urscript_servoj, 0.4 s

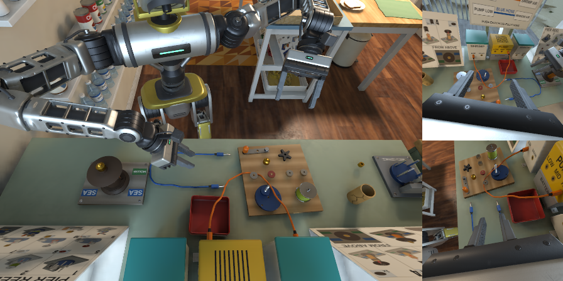R joints 109 43 -112 121 -84 37 3, 401 -25 182, 18 59 -78, 96 -29 0, 29. L joints 60 109 -42 134 -63 43 -7, 379 283 328, 67 -47 -57, -57 -82 0, 80. Torso joints 455. Base. Camera 691 -63 742, -51 18 -84, 29 96 3
servoj([1.9020, 0.7550, -1.9560, 2.1201, -1.4720, 0.6496, 0.0470]) # right
rq_move(187) # right
servoj([1.0498, 1.9041, -0.7256, 2.3375, -1.1079, 0.7435, -0.1214]) # left
rq_move(69) # left
set_torso([0.455])
set_base([0.000, 0.000, 0.0000])

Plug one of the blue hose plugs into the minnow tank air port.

servoj([1.8801, 0.7314, -1.9687, 2.1047, -1.5092, 0.6301, 0.0684]) # right
servoj([1.0491, 1.9024, -0.7260, 2.3359, -1.1085, 0.7439, -0.1220]) # left
set_base([0.000, 0.000, -0.0003])
